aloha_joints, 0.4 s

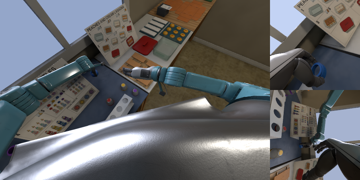R joints 19 50 -51 137 11 -37 -9, 387 -83 230, 70 14 -70, 14 93 33, 84, tips 15 -2 125, 21 97 125, 4 96 125. L joints 59 26 -81 76 23 -69 85, 568 180 77, 0 0 -100, -93 -38 0, 47, tips 15 -14 124, 21 -76 125, 4 -76 125. Torso joints 411. Base. Camera 96 -15 644, 41 -10 -91, -25 -97 0
[1.021, 0.450, -1.413, 1.320, 0.397, -1.198, 1.486, 0.49, 0.015, -0.014, 0.124, 0.021, -0.076, 0.125, 0.004, -0.076, 0.125, 0.335, 0.878, -0.890, 2.391, 0.198, -0.646, -0.153, 0.87, 0.015, -0.002, 0.125, 0.021, 0.097, 0.125, 0.004, 0.096, 0.125, 0.411, 0.000, 0.000, 0.000]

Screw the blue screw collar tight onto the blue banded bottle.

[1.039, 0.617, -1.392, 1.832, 0.424, -1.479, 1.520, 0.33, 0.016, -0.034, 0.121, 0.021, -0.064, 0.123, 0.004, -0.068, 0.123, 0.520, 0.775, -1.171, 2.319, 0.151, -0.470, -0.487, 0.88, 0.015, -0.003, 0.125, 0.021, 0.097, 0.125, 0.004, 0.096, 0.126, 0.411, 0.000, 0.000, 0.000]
